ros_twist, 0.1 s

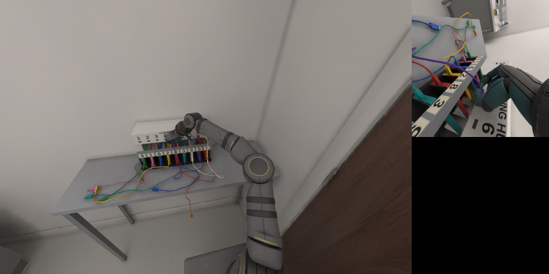R 620 191 1029, 51 -1 -86, 2 100 0, 0, tips 16 31 89, 16 43 90, 6 38 52. Base. Camera 23 141 1483, 79 -17 -59, -21 -98 0

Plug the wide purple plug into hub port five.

twist: {linear: {x: 0.000, y: 0.000, z: 0.000}, angular: {x: 0.00, y: 0.00, z: 0.00}}
gripper: {position: 0.000}
thumb: {thumb_x: 0.000, thumb_y: 0.000, thumb_z: 0.000}
index: {index_x: 0.000, index_y: 0.000, index_z: 0.000}
middle: {middle_x: 0.000, middle_y: 0.000, middle_z: 0.000}
cmd_vel: {linear: {x: 0.000, y: 0.000}, angular: {z: 0.00}}
